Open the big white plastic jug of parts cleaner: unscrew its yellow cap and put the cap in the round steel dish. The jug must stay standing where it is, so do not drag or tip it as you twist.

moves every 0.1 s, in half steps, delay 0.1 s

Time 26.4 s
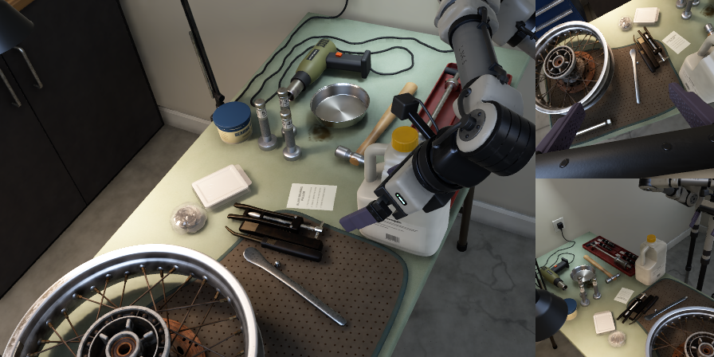C547 R518665391445576535563510577110e565628458

hold
R501502504494508503500
R504502507483518508500
R508506514466536513500
R510508523451552518500
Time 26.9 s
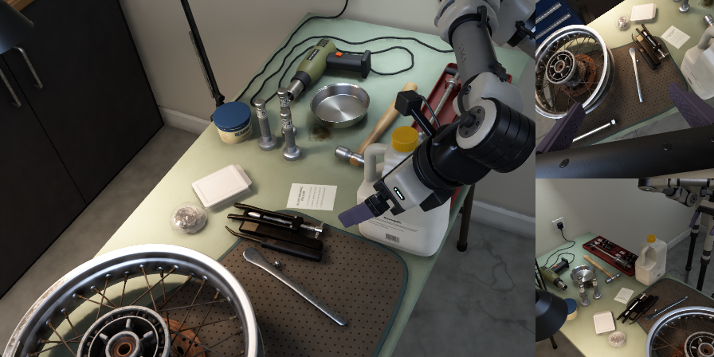C547 R518665392445576534569518570110e565629459

R514510530441566519500
R516508535437572520500e523534549
R518508538438576519500e532524549
R518508538438580516500e552500550
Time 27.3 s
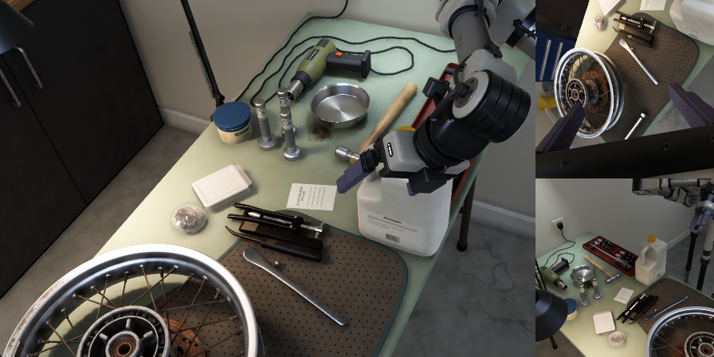C547 R521667398448582526586549517110e568636467

R520508539438582516500e555500548
R520508542440582515500e549518547
R518508543443584512500e541528544
R519508545444586510500e542526540
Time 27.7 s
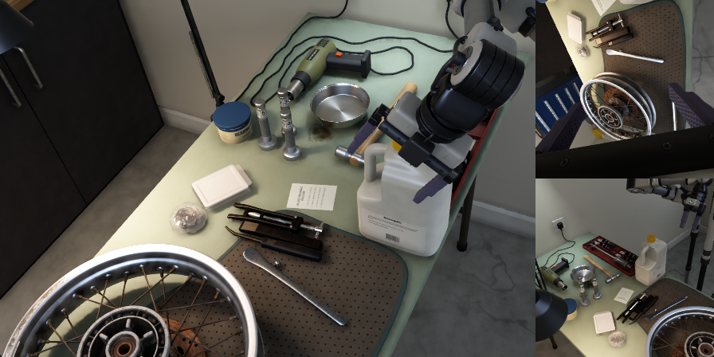C547 R525668406452586518569550448110e579638477

R519506545447586511500e545524540
R521508546449588509500e547526539
R522508548450588508500e564504534
R522508548450590508500e579486530
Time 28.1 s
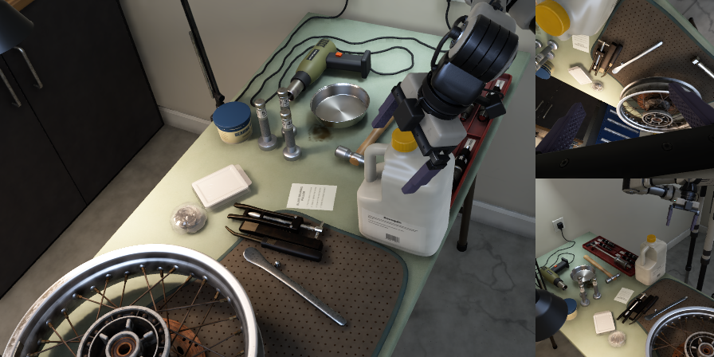C547 R530670416456589513518523404110e588643486

R521508549453592508500e575488526
R521510549456592508500e563502524
R521512549457592507500e557508521
R521510549457592507500e559510519
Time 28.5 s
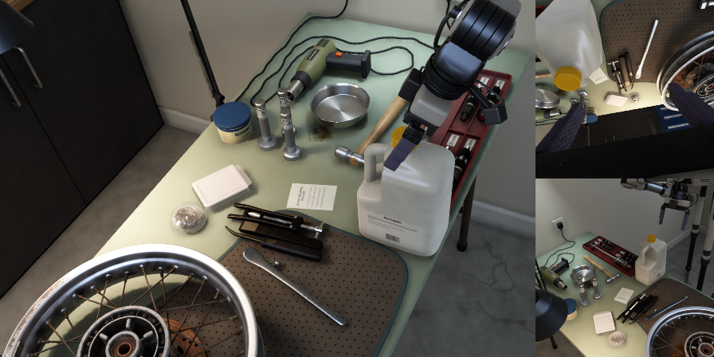C547 R534672426459590512454490412110e603642491

R521512549460594507500e557506515
R521512549461594508500e559502511
R521514549464594508500
R521514546464596508500
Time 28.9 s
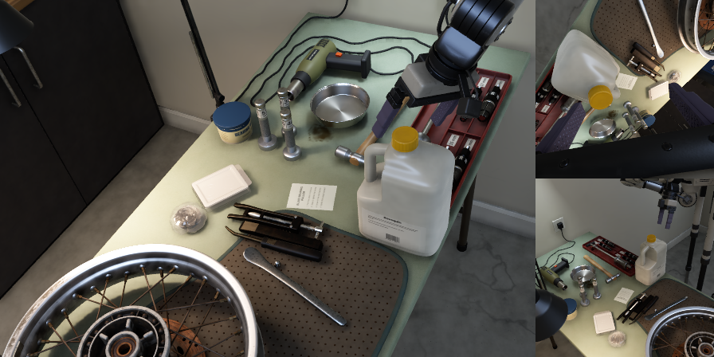C547 R538674436462592512412468466110e615643495

R518516543466592510500
R517516539471584510500
R513512532478566509500
R509508522484546506500
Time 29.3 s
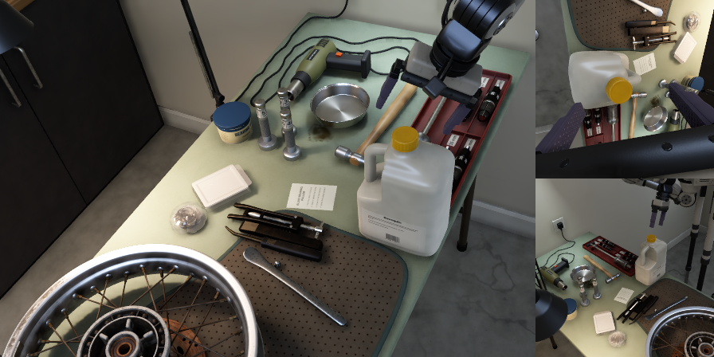C547 R542677444464592515413461531110e626644496

R505506512490526504500e519494497
Re509494498
hold
hold
